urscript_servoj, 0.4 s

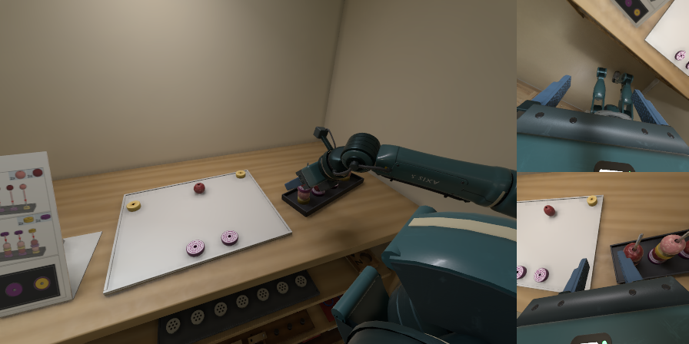R joints 101 111 -100 127 -111 50 26, 402 -468 117, 71 -4 -70, -5 -100 0, 52. L joints 146 40 -113 101 -47 99 -125, 375 181 324, 0 0 -100, 0 -100 0, 110. Torso joints 356. Base. Head -41 31. Camera 97 -59 448, 65 -56 -51, -66 -76 0
servoj([1.7582, 1.9306, -1.7428, 2.2146, -1.9356, 0.8747, 0.4494]) # right
rq_move(134) # right
servoj([2.5451, 0.7007, -1.9668, 1.7601, -0.8227, 1.7230, -2.1729]) # left
rq_move(0) # left
set_torso([0.356])
set_base([0.000, 0.000, 0.0000])
set_head([-0.7147, 0.5402])

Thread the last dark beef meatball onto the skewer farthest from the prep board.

servoj([1.7119, 1.5957, -1.7795, 2.1041, -2.0619, 0.8410, 0.6700]) # right
set_base([0.000, 0.000, -0.0001])
set_head([-0.7136, 0.5402])
